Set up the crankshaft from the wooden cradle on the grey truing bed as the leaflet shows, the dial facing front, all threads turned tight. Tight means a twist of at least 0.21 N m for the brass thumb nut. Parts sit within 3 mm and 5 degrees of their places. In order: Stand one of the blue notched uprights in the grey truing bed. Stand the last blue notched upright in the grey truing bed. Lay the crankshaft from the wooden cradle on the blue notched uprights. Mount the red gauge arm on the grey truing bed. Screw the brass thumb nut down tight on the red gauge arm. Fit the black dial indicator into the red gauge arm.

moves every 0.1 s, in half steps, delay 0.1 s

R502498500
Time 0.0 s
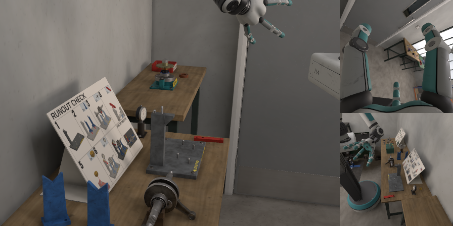C520 R583540604566529569573497431158t500410647i585472647m553573647r447573647l415472647e593446518

Ri502499499l498499499
Ri510497495l490497495
Ri519494489l481494489
Ri518494489l482494489
Ri516495489l484495489
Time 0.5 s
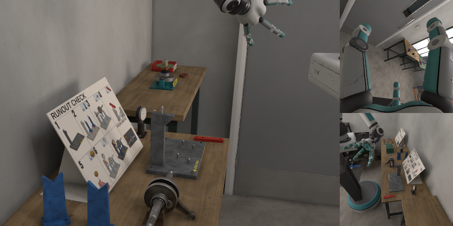C520 R583540604566529569573497431158t500410647i601467638m553573647r447573647l399467638e593446518

Ri512496491l488496491
hold
hold
R500502496
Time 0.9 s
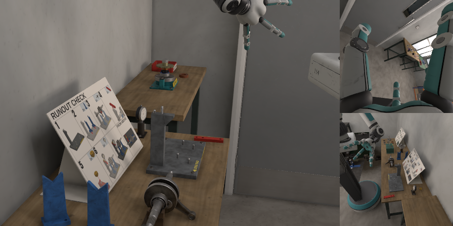C520 R583540604566529569573497431158t500410647i613463629m553573647r447573647l387463629e593446518

R496514480498502506500t500504500m498497500r502497500
R490530462494506510500t500507500m496494500r504494500
R480544444490510518500t500510500m494492500r506492500
R470554432486514524500t500510500m494492500r506492500
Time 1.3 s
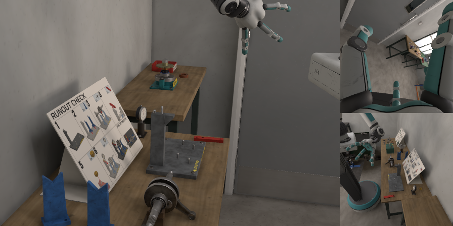C520 R581545598567535566571498429152t500416647i613463629m550568647r450568647l387463629e592446517

R464556428484520530500t500509500m494492500r506492500
R460554430480524534500t500507500m494491500r506491500
R458550432478526534500t500505500m494491500r506491500
R456548434478530534500t500505500m494491500r506491500
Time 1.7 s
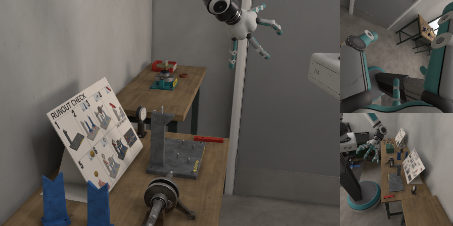C520 R572558582565557550559503419128t500427647i613463629m542558647r458558647l387463629e589447515

R452546436478534534500t500506500m494491500r506491500
R452544440476536532500t500507500m493491500r507491500
R450542442476538530500t500508500m493491500r507491500
R448540444478540530500t500508500m493491500r507491500
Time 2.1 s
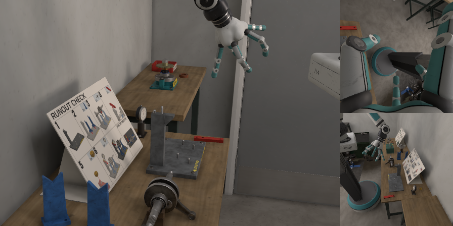C520 R561569567558578523536500407106t500434647i613463629m535547647r465547647l387463629e587448515

R444540444478544526500t500508500m493491500r507491500
R442538444478544522500t500508500m493491500r507491500
R440538446478546520500t500509500m493490500r507490500
R438536446478546518500t500510500m493490500r507490500
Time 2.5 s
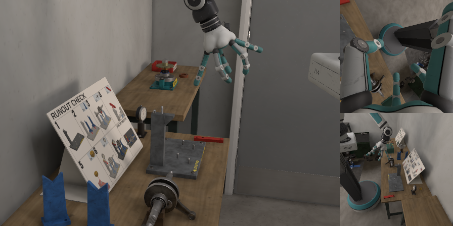C520 R546579552544589489501487401078t500446647i613463629m525535647r474535647l387463629e581453520

R436536448480546514500t500510500m497495500r504495500
R434536448480548512500t500511499m497495499r503495499
R432534446480548510500t500511499
R430532448482548508500t500505500m499499500r501499500
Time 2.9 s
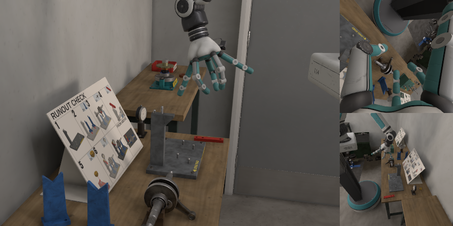C520 R533586541530589466473473408060t500457647i613463629m521529647r479529647l387463629e575457523

R428532450484550506500t500506498i499501501m495494498r505494498l501500501
R428532450482550504500t500501500i500501500m499499500r501500500l500501500
R428530452482550502500t500503500i500500499l500500499
R428530454484550498500t500502501i501499499
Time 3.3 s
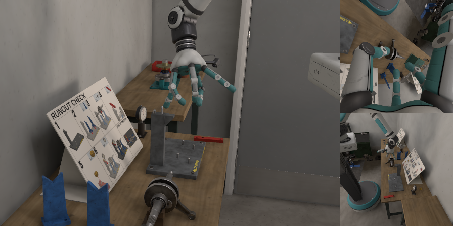C520 R516594529511584447443462427051t500463646i612464630m519526646r481526646l388464630e568464527

R430528454484552498500t500505499i499500500m498497499r502496499l499499499
R430528454482552498500t500512495i496501504m493491496r507490496l501500500
R430526458482552494500t500501500i500500501m500501500r500499500l497499497
R430524460484554494500t500497502i502499499m503504502r497504502
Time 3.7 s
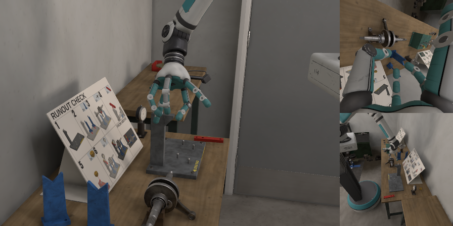C520 R499600518491576436419457459039t500472644i611464631m516522644r484522644l391464632e561472528

R432524460484554492500
R436524460482554492500
R436522462484554492500m501501500r499501500l499500499
R436522464484554490500
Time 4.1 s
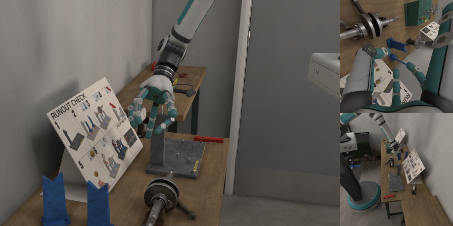C520 R483605509470570435408461500051t500466647i612463629m520527647r480527647l388463630e556478526

R436522462482554488500
R434522462482554488500
R434524464484554488500
R432524462484552488500
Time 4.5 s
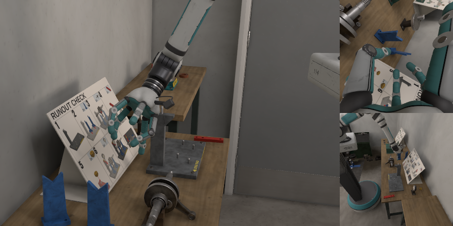C520 R468610500452565442413473541051t500466647i613463629m520527647r480527647l387463629e550483520

R430524460482552488500
R426524460482550490500
R424528458484548490500
R422530458486544490500
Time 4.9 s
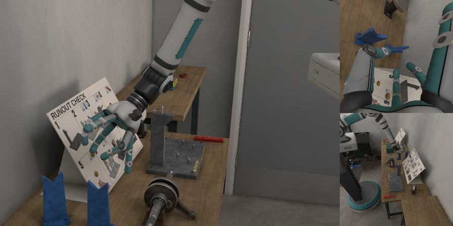C520 R451616492438564454433488573051t500466647i613463629m520527647r480527647l387463629e544489511

R430528464488536492500
R442522472490526494500
R460516480494518496500
R474512488498510500500
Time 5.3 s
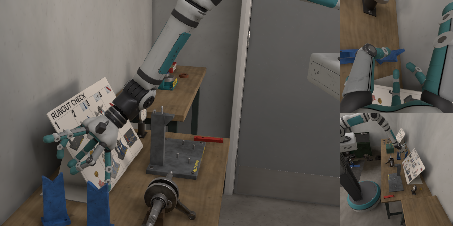C520 R437623484433564464452499588051t500466647i613463629m520527647r480527647l387463629e539498502

R488506494498504500500
hold
hold
hold
hold
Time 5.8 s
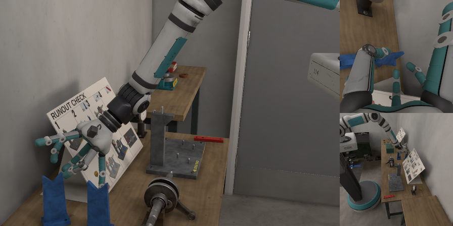C520 R434624483432564465455500589051t500466647i613463629m520527647r480527647l387463629e537502500

hold
R504496502
R504496504
hold
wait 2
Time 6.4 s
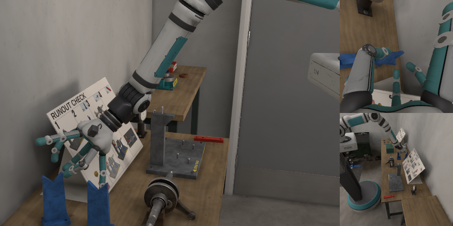C520 R434624483432564465455500589051t500466647i613463629m520527647r480527647l387463629e538501501

R492520500500502502500t500504500m498497500r502497500
R482540500t500505500m497496500r503496500
R478552498500502500500t500505500m497496500r503496500
R478548494t500505500m497496500r503496500
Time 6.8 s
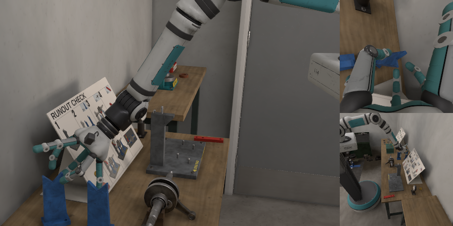C520 R431630483431564466456500590045t500470647i613463629m518525647r482525647l387463629e536507500

R484538494t500505500m497496500r503496500
R490524496t500505500m497496500r503496500
R496512498t500505500m497496500r503496500
Rt500505500m497496500r503496500
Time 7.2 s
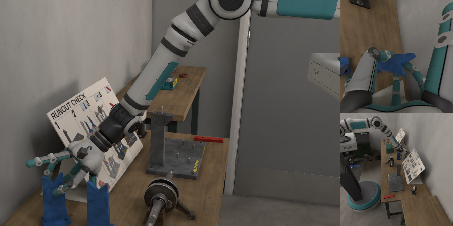C520 R428638482431564466456500590033t500476647i613463629m515520647r485520647l387463629e534517499

Rt500505500m497496500r503496500
Rt500505500m497496500r503496500
Rt500505500m497495500r503495500
Rt500505500m497495500r504495500
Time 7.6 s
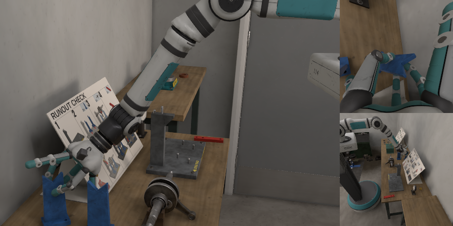C520 R428638482431564466456500590022t500482647i613463629m512516647r488516647l387463629e534518499

Rt500505500m498497500r501499500
Rt500505500m500500499r500500499
Rt500505500
Rt500505500m500500499
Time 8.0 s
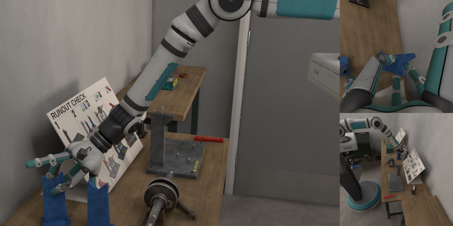C520 R428638482431564466456500590016t500488647i613463629m511515647r489515647l387463629e534518499

R504498500t500506500
Rr501499499
Rt500510493i498501502m494491494r506490494l502501502
Rt500519484i494502505m488482488r512482488l505502504
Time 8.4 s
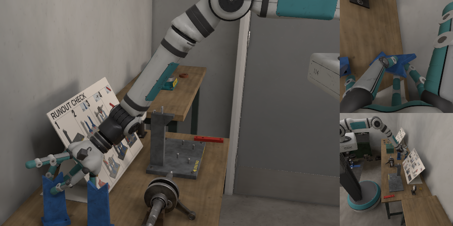C520 R428638482431564466456500590014t500493648i613463629m511516647r490516647l387463629e534518499

R502492502t500526477m484477482r515477482l506502505
R502482502t500525479i494502505m487479484r514479484l506502505
R502470502i494502505r511479485l506502505
R500456500i494502505m490479486l506502505
